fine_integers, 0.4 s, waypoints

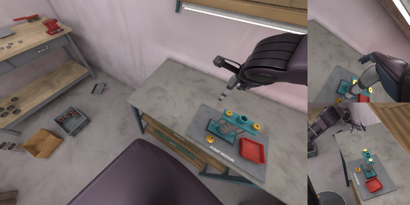R 454 25 1222, 0 0 -100, 100 0 0, 81, tips 13 -10 103, 20 88 104, 5 89 105, -9 34 56, -18 32 52. Base. Head 45 58. Camera 100 47 1511, 37 38 -85, 71 -71 0
45399,2532,122161,-22228,-22164,-5,8060,1265,-1024,10333,1967,8827,10449,547,8925,10530,-872,3362,5613,-1775,3235,5168,0,0,0,7870,10113

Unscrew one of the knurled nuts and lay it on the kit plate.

46387,-1020,120819,-25806,-17977,-33,4555,1275,1107,10453,1961,6481,10546,543,6814,10531,-874,3417,5564,-1815,3253,5032,2,-26,0,7870,10113
